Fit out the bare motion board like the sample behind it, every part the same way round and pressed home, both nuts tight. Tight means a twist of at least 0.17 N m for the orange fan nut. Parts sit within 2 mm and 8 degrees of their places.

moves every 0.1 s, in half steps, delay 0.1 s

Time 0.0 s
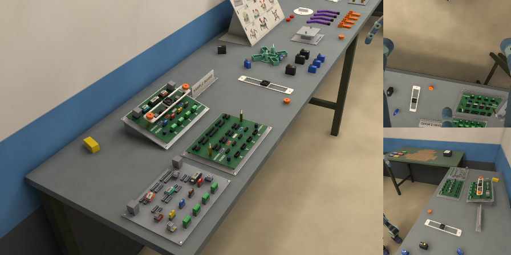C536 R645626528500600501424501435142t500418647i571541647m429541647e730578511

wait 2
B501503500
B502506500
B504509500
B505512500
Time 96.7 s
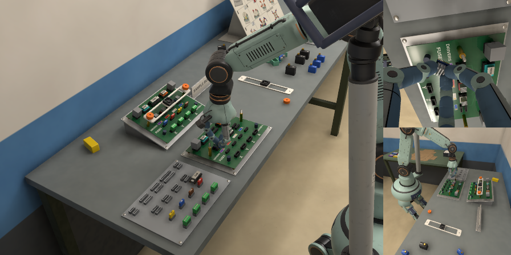C536 R513684499498600505471495596006t500477646i505501647m495502647e590583474

R547502612502574496500
R548506611503574495500
R545514603503572495500
R537520591505564496500
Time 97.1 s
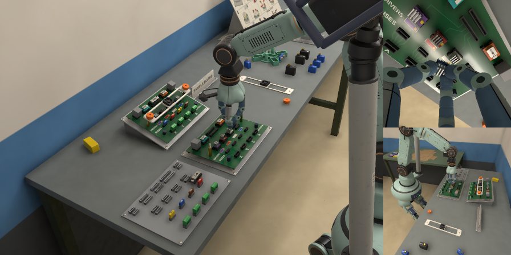C536 R524685523504600504527495596006t500477646i505501647m495502647e590585479

R527528563505546496500
R515532534503526497500
R506522513
hold
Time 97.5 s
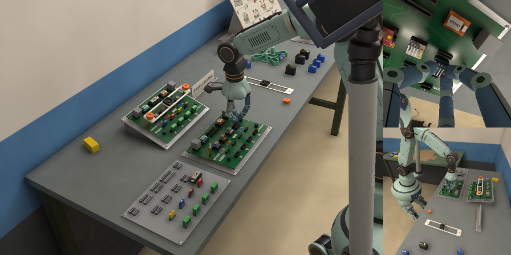C536 R530691535507600504554492584006t500477646i505501647m495502647e587588485

hold
hold
hold
hold
R497506500503500500500
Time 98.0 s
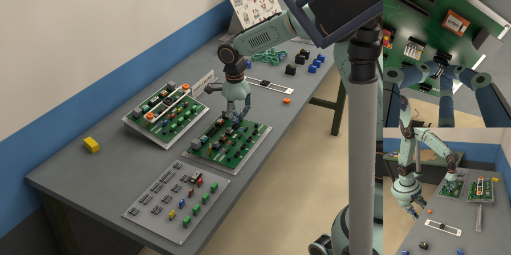C536 R530691535507600505554492584006t500477646i505501647m495502647e586588485

R496510501506500501500
R496508501
hold
hold
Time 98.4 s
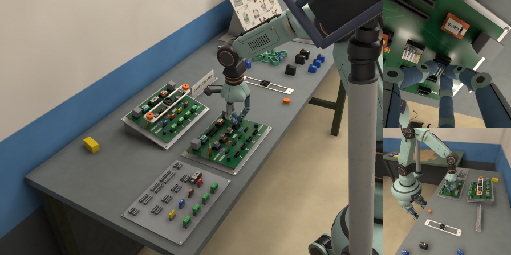C536 R529692535507599507554490584006t500477646i505501647m495502647e586588485

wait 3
R500504500502502499500
R500510500
R500516500500500500500
R501520502
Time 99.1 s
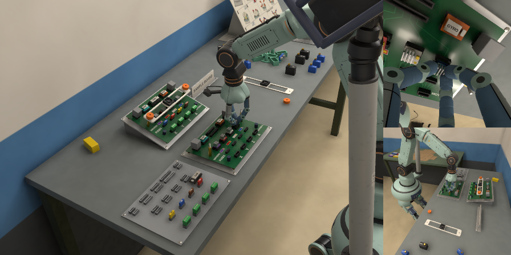C536 R529694535508599508555489583006t500477646i505501647m495502647e585589485

R501526502
R500534500
R500534500
R500532500
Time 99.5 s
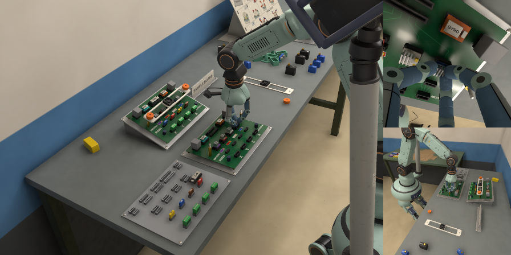C536 R529695535507599508554490583006t500477646i505501646m494501646e585589486

R500522500
R500512500
R500504500
R500498500
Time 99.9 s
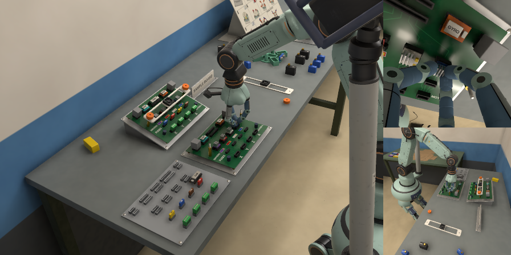C536 R529695535507599508554490583006t500477646i505501646m494501646e585589486

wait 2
R500498500t500509496i486493491m514493491
Rt500503499i495498497m505498497
Rt500499500i501501500m499501500
Rt500497500i503502500m497502500
Rt500495500i504502500m496502500
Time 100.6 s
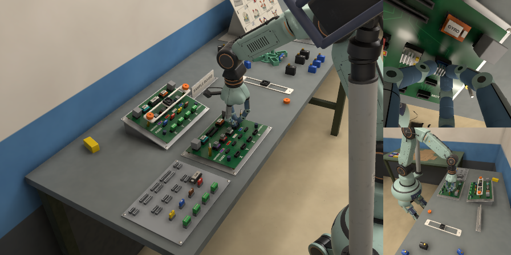C536 R529694535508599508554489583010t500476646i507503647m493503647e585589486

Rt500488500i516510499m484510499
Rt500491501
Rt500498501i512508500
R500498500t500505500
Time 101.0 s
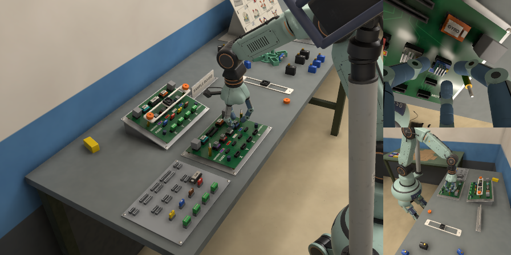C536 R529694535508599508554489583036t500466647i519510646m480511646e585589486

R498478494500498500500t500508500
R492458484500494500500
R476456452497474500500
R460466421493454498500
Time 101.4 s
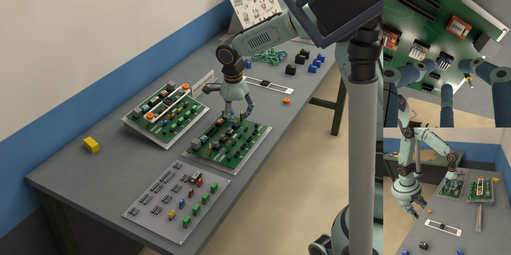C536 R527688532507599508550490586037t500473647i523513647m477513646e587587484

R449476399493446498500
R444484390494444499500
R445488387493444501500
R443492386492444499500
